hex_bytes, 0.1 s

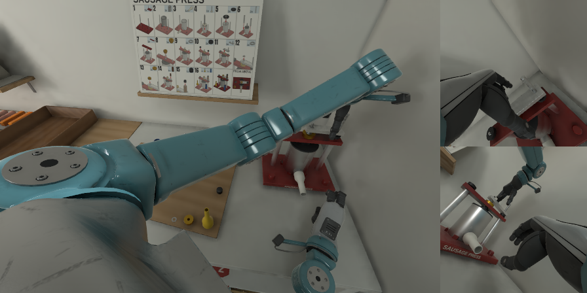R 306 470 270, 43 54 72, 42 -83 37, 40, tips 15 19 124, 21 74 125, 4 74 125. L 335 325 462, 1 100 0, -12 0 -99, 71, tips 16 12 123, 15 -103 124, 6 -44 75. Base. Head 47 42. Camera 553, 0 67 74, 100 0 0

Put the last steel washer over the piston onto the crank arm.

80080080080080080094A8008008008008008008008008007B88247E77FE8018565BB7FF77181A7F7870818800800800800800800800800
